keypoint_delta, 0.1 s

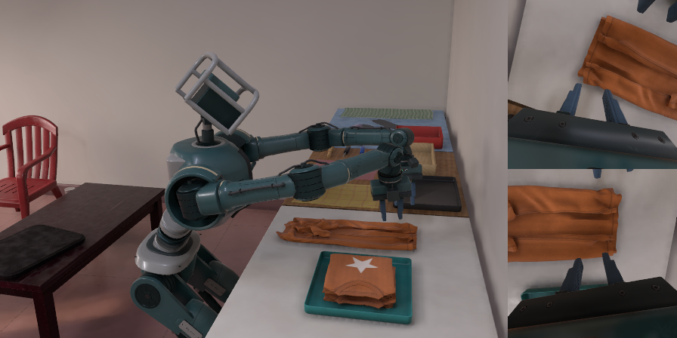R 394 672 1577, 12 98 18, 99 -11 -5, 37. L 466 682 1713, 2 97 -22, -100 4 8, 40. Base. Camera 781, -1 31 95, 100 3 0

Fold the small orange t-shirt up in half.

R518512496501498507501499500 L508509493497500503496500496 B500500500
